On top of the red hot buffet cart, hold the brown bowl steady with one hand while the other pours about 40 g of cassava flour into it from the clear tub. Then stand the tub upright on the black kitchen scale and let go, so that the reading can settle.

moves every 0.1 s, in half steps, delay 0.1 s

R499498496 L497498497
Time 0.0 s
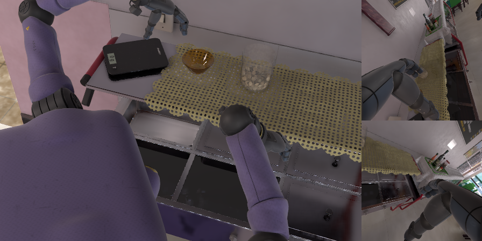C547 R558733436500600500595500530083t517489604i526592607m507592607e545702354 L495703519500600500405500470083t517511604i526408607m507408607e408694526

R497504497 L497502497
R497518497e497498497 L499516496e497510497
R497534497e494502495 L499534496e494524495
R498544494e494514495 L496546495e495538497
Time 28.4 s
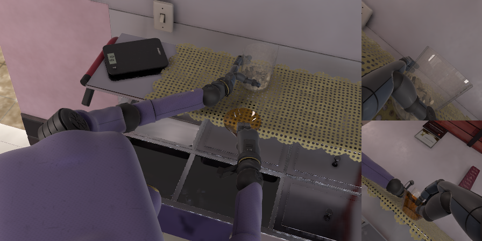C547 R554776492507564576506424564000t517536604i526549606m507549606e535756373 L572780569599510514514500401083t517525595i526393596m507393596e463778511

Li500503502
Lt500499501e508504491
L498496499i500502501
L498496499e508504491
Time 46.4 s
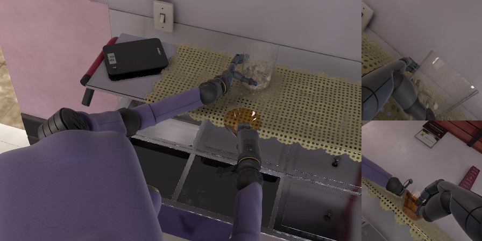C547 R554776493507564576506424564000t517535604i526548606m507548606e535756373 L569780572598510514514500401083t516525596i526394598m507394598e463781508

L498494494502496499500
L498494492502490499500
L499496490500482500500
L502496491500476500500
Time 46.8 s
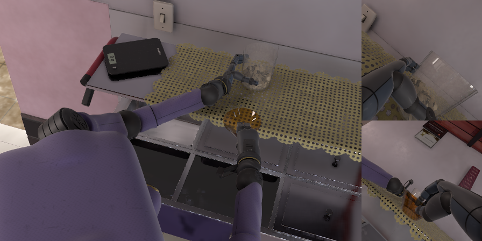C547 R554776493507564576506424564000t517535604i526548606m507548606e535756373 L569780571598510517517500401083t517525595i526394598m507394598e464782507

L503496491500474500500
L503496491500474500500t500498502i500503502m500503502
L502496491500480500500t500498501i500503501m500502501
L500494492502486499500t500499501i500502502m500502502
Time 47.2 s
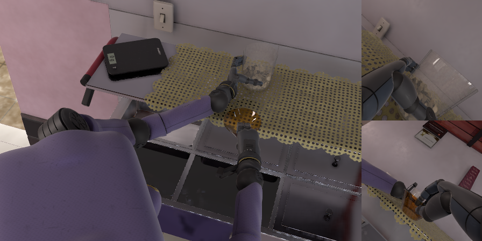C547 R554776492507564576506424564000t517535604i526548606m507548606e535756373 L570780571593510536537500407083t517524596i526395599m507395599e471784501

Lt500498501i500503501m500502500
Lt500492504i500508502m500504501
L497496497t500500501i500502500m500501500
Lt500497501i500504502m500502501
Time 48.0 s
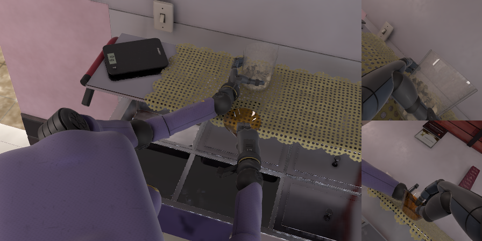C547 R554776492507564576506424564000t517535604i526548606m507548606e535756373 L571780570591510540541500409083t517520599i526399601m507399601e474783499

Lt500494502i500506502m500503501
Lt500495502i500505502m500502501
Lt500492502i500507502m500503501
Lt500492503i500507502m500503501
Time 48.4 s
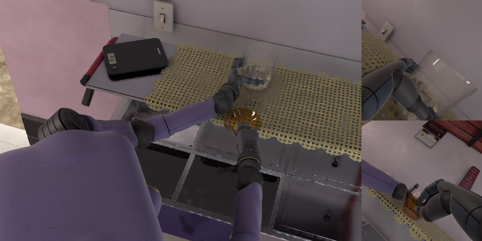C547 R554776492507564576506424564000t517535604i526548606m507548606e535756373 L570780570591510540541500409083t516517601i526401602m507401602e474783499

Lt501491503i500508502m500503501
Lt501490504m500504502
Lt501489504i500509503
Lt500487504i500510503m500505502
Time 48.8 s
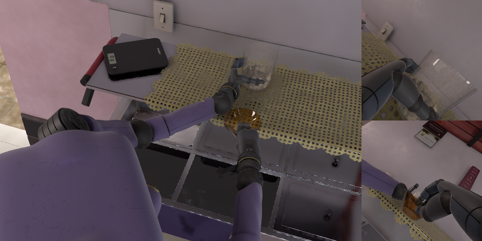C547 R554776492507564576506424564000t517535604i526548606m507548606e535756373 L570780570591510540541500409083t517516601i526403602m507403602e474783499

Lt500486504i500511503
Lt500484504i500512503m500506502
Lt500483504i500513503m500507502
hold
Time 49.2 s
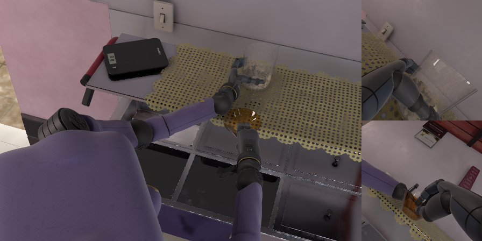C547 R554776492507564576506424564000t517535604i526548606m507548606e535756373 L570780570591510540541500409083t516515602i526403603m507403603e474783499

Lt501485504i500511503m500506502
Lt501487504i500510503m500505502
L499498498t501489503i500508502m500504501
Lt500491503i500507502m500503501
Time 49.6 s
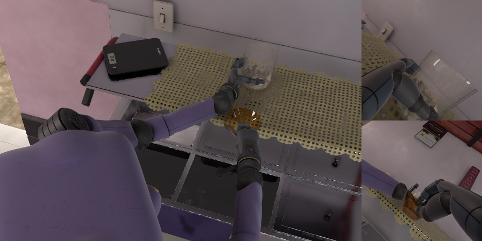C547 R554776492507564576506424564000t517535604i526548606m507548606e535756373 L570780570591510540541500409083t517515602i526404604m507404604e474783499

Lt500493502i500504501m500502501
Lt500496501i500503501m500501500
Lt500497500i500502500
Lt500498500i500502500m500501500
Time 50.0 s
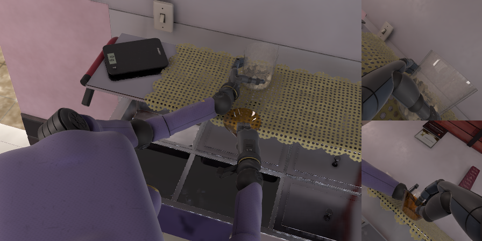C547 R554776492507564576506424564000t517535604i526548606m507548606e535756373 L571780571591510540540501409083t517515602i526402603m507402603e474783499

Lt499500500i500501500
Lt500501500i500499500m500499500
Lt499503499i500498499m500498499
Lt500505498i500495497m500495497
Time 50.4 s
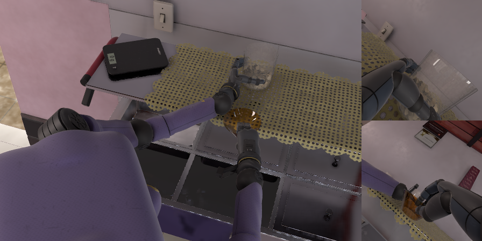C547 R554776492507564576506424564000t517535604i526548606m507548606e535756373 L571780571591510540541501409083t517517601i526401603m507401603e474783499

Lt500511492i500488491m500490493
Li500491493
Lt499507494
Lt500503497
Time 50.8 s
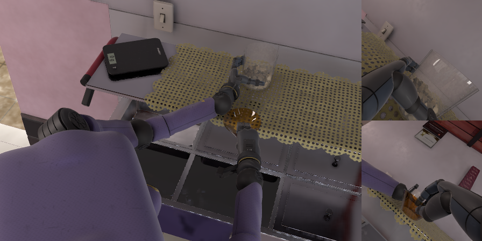C547 R554776493507564576506424564000t517535604i526548606m507548606e535756373 L571780571591510540541500409083t517525596i526393597m507393597e474783499

hold
hold
L497496497500506500500
L498496499500512500500
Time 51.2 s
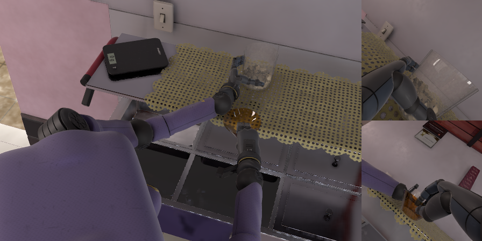C547 R554776492507564576506424564000t517535604i526548606m507548606e535756373 L571780571591510540540500408083t517528593i526391595m507391595e474783499

L496494501500520500500
L497494503500528500500
L497494503500532500500
L499494502500532500500
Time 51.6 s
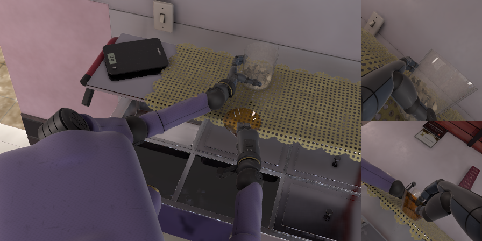C547 R554776492507564576506424564000t517535604i526548606m507548606e535756373 L571781571596510524524500403083t517528593i526391595m507391595e469783502

L499494502500532500500
L499494502500530500500t499497503i500505504m500505504
L498494501500524500500t499495504
L496496501500516500500i500505504m500505504
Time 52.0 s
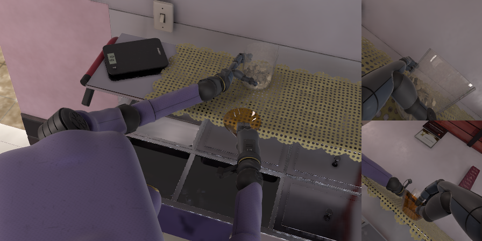C547 R554776493507564576506424564000t517535604i526548606m507548606e535756373 L571780572599510504504500400083t517528594i526391596m507391596e463779510

L496496499500508500500t500498501i500501500m500501500
Lt500497501i500504501m500502500
Lt500500499i500501500m500501500
Li500503501m500502501
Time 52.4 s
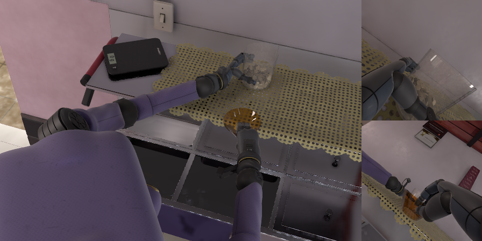C547 R554776493507564576506424564000t517535604i526548606m507548606e535756373 L571780572599510496496500400083t517523597i526397599m507396599e462776513

Lt500495503i500507503m500504502
Rt503518493i500488495 Lt501497502i500502502m500502502
Lt501496502i500502501m500500501
Lt500496502i500502501m500499500
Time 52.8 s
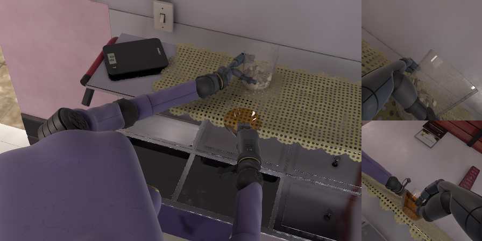C547 R554776493507564576506424564000t517535605i526548606m507548606e535756373 L571780572599510497497500400083t517520599i526400601m507400601e462776513

Lt500495502i500504501m500501500
Lt500495503i500505502m500502501
Lt500495503i500506502m500502501
Lt500494502i500506502m500502501
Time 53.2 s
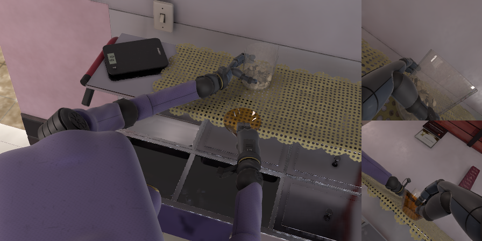C547 R554776492507564576506424564000t517536605i526549606m507549606e535756373 L571780572599510497497500400083t517517601i526401601m507401601e462776513

Lt500493502i500507502m500503501
Lt501492503i500508503
Lt501491503i500509503m500504502
Lt501490504i500510503m500504502
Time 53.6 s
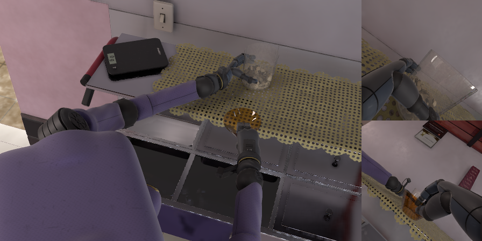C547 R554776493507564576506424564000t517536605i526549606m507549606e535756373 L571780572599510497497500400083t517515601i526402602m507402602e462776513

Lt500488504i500510503m500505502
Lt500487504i500511503m500506502
Lt501485504i500512503
Lt501484504i500514503m500507502
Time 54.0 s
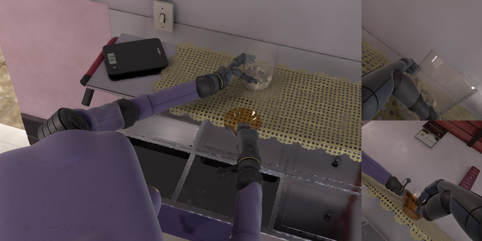C547 R554776493507564576506424564000t517536605i526549606m507549606e535756373 L571780572599510497497500400083t516515602i526403603m507403603e462776513

Lt501486503i500513503
Lt501487503i500512503
Lt501489503i500510503m500506502
Lt501492502i500509502m500505501
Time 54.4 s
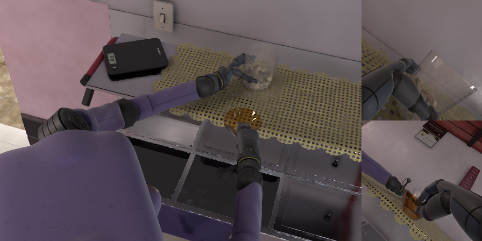C547 R554776493507564576506424564000t517536605i526549606m507549606e535756373 L571780572599510497496500400083t517514602i526403603m507403603e462776513

Lt501494502i500507502
Lt501496501i500506501m500504501
Lt501497501i500505501
Lt500497501i500504501
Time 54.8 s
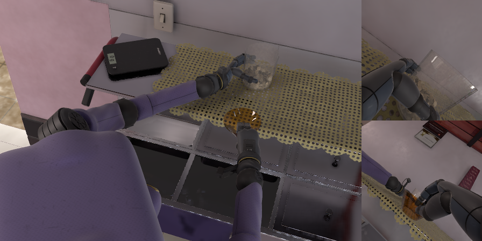C547 R554776493507564576506424564000t517536605i526549606m507549606e535756373 L571780572599510497496500400083t517514602i526402603m507402603e462776513

Lm500503501
Lt500498501i500502501m500501501
Lt500499500i500499500m500499500
Lt500502499i500498498m500498498
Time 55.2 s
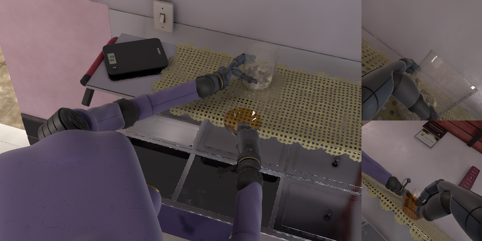C547 R554776493507564576506424564000t517536605i526549606m507549606e535756373 L571780572599510497497500400083t516516602i526402603m507402603e462776513

Lt501504498i500496497m500496497
Lt501509495i500492494m500494495
Lt501508495i500493495
Li500496497
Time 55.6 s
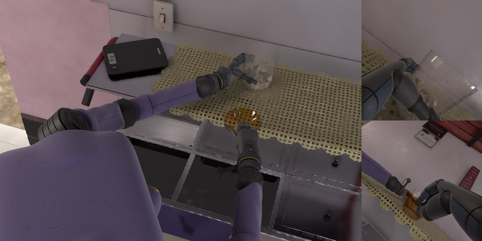C547 R554776493507564576506424564000t517536605i526549606m507549606e535756373 L571780572599510497496500400083t517521599i526396599m507396599e462776513

Lt499502498m500499499
L501496496500502500500
L503496497500506500500i500501501m500501501
L503494497500508500500t500498501m500501500
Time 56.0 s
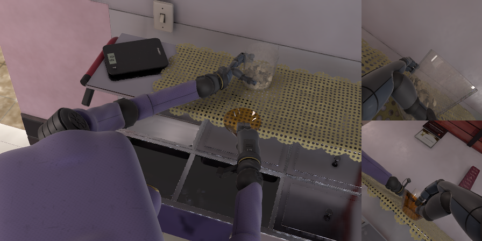C547 R554776492507564576506424564000t517536605i526549606m507549606e535756373 L572780572599510495495500400083t517525596i526394598m507394598e462776513

L503496497500508500500t500493504i500505502m500503501
L503496497500506500500t500497502i500502501m500501500
Lt500492504i500507502m500503501
Lt500491504i500508503m500503501
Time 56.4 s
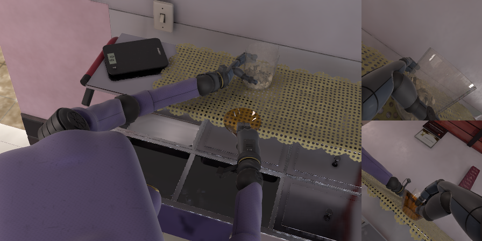C547 R554776493507564576506424564000t517536605i526549606m507549606e535756373 L573780572599510490490500400083t517521599i526397599m507397599e463773515

L496496495t501490504i500508503
Lt501491503i500508503m500503501
Lt500491503i500509503m500504502
Lt500491503i500511503m500505502
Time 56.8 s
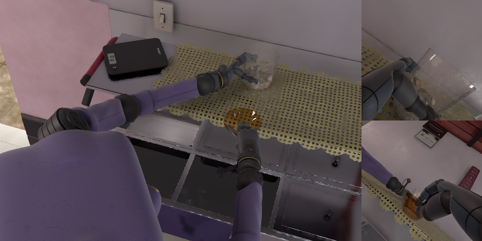C547 R554776493507564576506424564000t517536605i526549606m507549606e535756373 L573780572599511490490500400083t517516601i526399600m507399600e463773515

Lt500490504i500512504
Lt500489504i500512504m500506503
Lt500488504i500512504
Lt501487504i500512504
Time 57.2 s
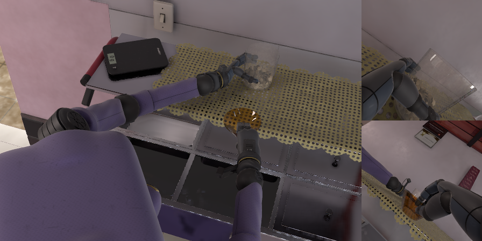C547 R554776493507564576506424564000t517536605i526549606m507549606e535756373 L573780572599511491490500400083t516515601i526401601m507401601e463773515

Lt501486504i500513503m500506502
hold
hold
hold
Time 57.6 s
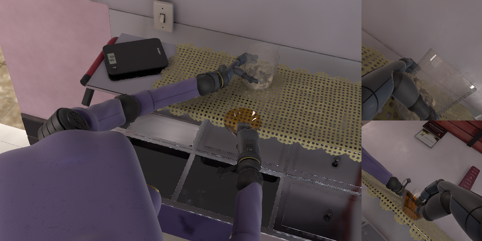C547 R554776492507564576506424564000t517536605i526549606m507549606e535756373 L573780572599511490490500400083t516514602i526401602m507401602e463773515

hold
hold
L498494494
hold
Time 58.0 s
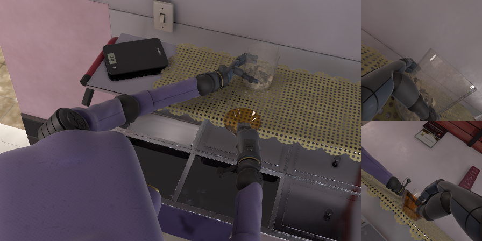C547 R554776493507564576506424564000t517536605i526549606m507549606e535756373 L573780572599511490490500400083t516514602i526401602m507401602e463773515

Lt501486504m500507503
hold
hold
Lt501488503i500511503m500505502
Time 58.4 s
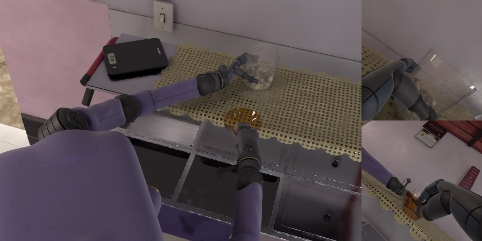C547 R554776493507564576506424564000t517536605i526549606m507549606e535756373 L573780572599511490490500400083t516515602i526401602m507401602e463773515

Lt500496501i500504501m500502500
Lt500501499i500499499m500499499
Lt499503499i500497498m500497498
Lt501505497i500495496m500495496
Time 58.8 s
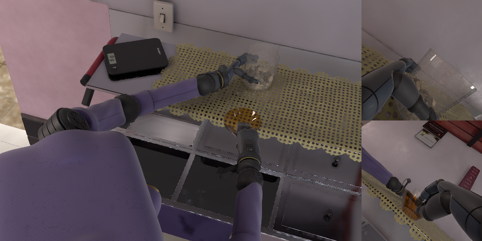C547 R554776493507564576506424564000t517536605i526549606m507549606e535756373 L573780572599511490490500400083t516516601i526400601m507400601e463773515

Lt505512491i500489492m500492494
Lt501511491m500492495
Lt499507494i500494496
Lt498502498i500498499
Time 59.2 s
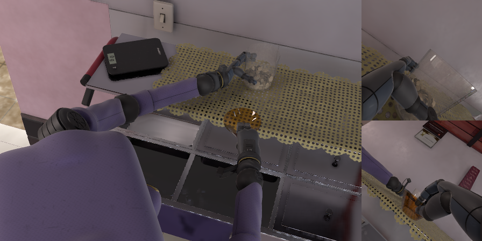C547 R554776492507564576506424564000t517536605i526549606m507549606e535756373 L573780572599511490490500400083t518528593i526391595m507391595e463773515

hold
L496496495
L498496494502496499500
L498496494502490499500
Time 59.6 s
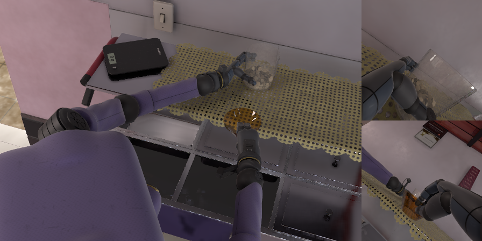C547 R554776492507564576506424564000t517536605i526549606m507549606e535756373 L573780572599511490490500400083t517528593i526390595m507390595e463773515

L501496489500482500500
L501498489500476500500
L501498489500472500500
L502498491500470500500
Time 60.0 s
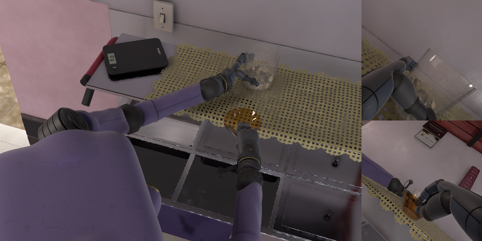C547 R554776492507564576506424564000t517536605i526549606m507549606e535756373 L573780571599511505505500400083t517528593i526390595m507390595e466778510

Rt503519491i500488495 L502496491500470500500e543516454
L502496491500472500500t500498502i500505504m500505504e541506461
L502494491499478498500t500495504e535500471
L500494494499484498500i500505504m500505504
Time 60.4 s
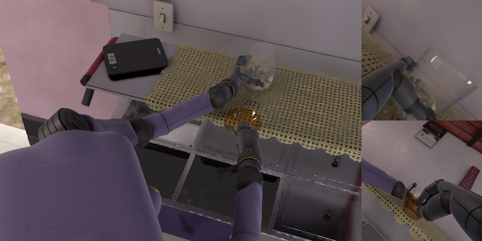C547 R554776492507564576506424564000t517536605i526549606m507549606e535756373 L574780571596511525526500403083t517528594i526392596m507392596e473783500

L498494494502492499500i500503502m500503502
Lt500500499i500501500m500501500
L497496497t500499500i500504501m500502500
Lt500498500i500504501
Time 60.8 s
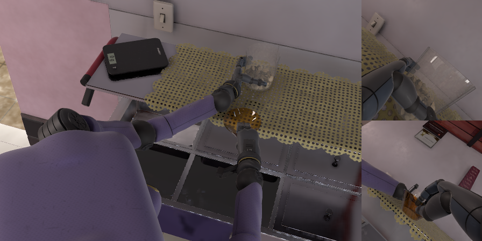C547 R554776492507564576506424564000t517536605i526549606m507549606e535756373 L574780570595510530531500405083t517525596i526396599m507396599e476783497

Lm500502501
Lt500498502i500503502
Lt500499501i500502501
hold
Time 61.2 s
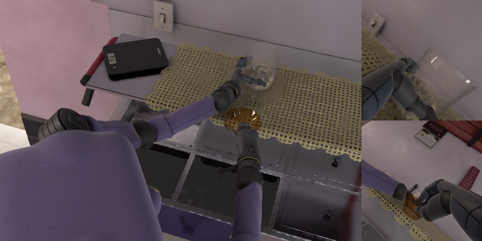C547 R554776493507564576506424564000t517536605i526549606m507549606e535756373 L574780571595510530530500405083t517523597i526398600m507398600e476783497

Li500502501
Lt500499500
Lt500499501i500503502m500501501
Lt500497502i500505502m500502501
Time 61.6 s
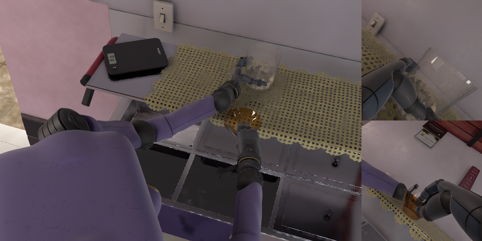C547 R554776492507564576506424564000t517536605i526549606m507549606e535756373 L574780571595510530530500405083t517522598i526399600m507399600e476783497

Lt500496503i500506503m500503502
Lt500494503i500507503m500503502
Lt500494503i500507503m500503502
Lt500492503i500507502m500503501
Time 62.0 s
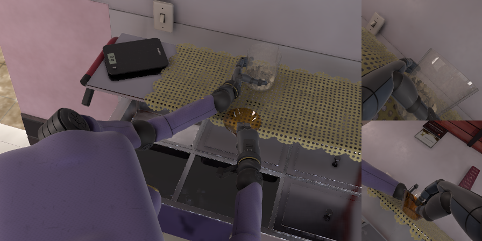C547 R554776492507564576506424564000t517536605i526549606m507549606e535756373 L574780571595510530530500405083t517519600i526402602m507402602e476783497

Lt500491504i500508503m500504502
Lt500490504i500509503m500505502
Re493492506 Lm500504502e505480496
R500496487 Lt500496501i500503500m500501500
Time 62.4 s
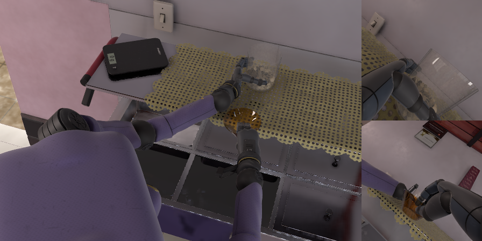C547 R554776492507565576506424564000t517536605i526549606m507549606e535756373 L574780571595510530530500405083t517518600i526404604m507404604e476783497

R504496478 Lt499500500i500498499m500498499
R508502471 L498498494500496500500t503503498i500496497m500496497
R509494472 L500494494500490500500t500503499i500501500m500501500
R503494480 L500494492500486500500t501501499i500499499m500499499
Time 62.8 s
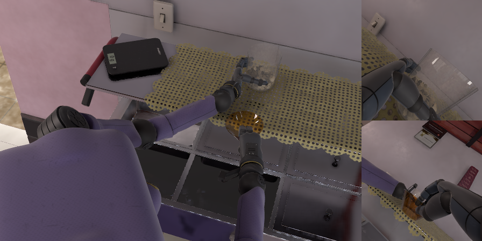C547 R555776489507564576506424564000t517536605i526549606m507549606e536756370 L574780570594510531531500405083t517519600i526401602m507401602e477781497

L500496492500486500500t497501499i500498499m500498499
L498496494500490500500i500497498
Lt498501499
Lt501501499i500498499m500498499
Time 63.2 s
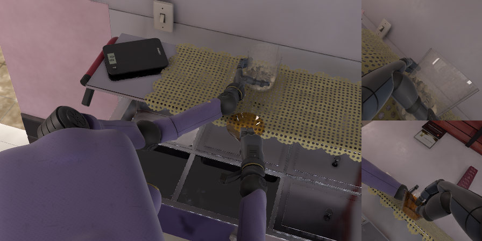C547 R556776487507564576506424564000t517536605i526549606m507549606e537756368 L575780570591510540540500408083t515521599i526399601m507399601e480780494

R499496496 Lt501500500i500500501m500500501
Lt501498501i500500501m500499500
Lt501493504i500505502m500502501
Lt500497502i500502502m500502502
